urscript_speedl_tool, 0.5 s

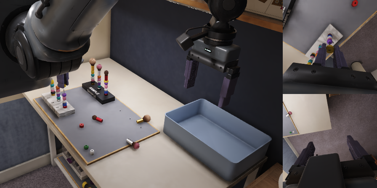R 176 306 573, 0 100 0, 63 0 -78, 94. L -318 626 1153, -1 100 1, -37 0 -93, 23. Base. Camera 792, 4 49 87, 100 -7 0

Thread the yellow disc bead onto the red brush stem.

speedl(in_tool([0.000, 0.000, 0.000, 0.00, 0.00, 0.00]), a=5) # right
rq_move(0) # right
speedl(in_tool([0.001, -0.001, 0.065, -0.01, 0.01, 0.00]), a=5) # left
rq_move(151) # left
set_base([0.000, 0.000, 0.000])
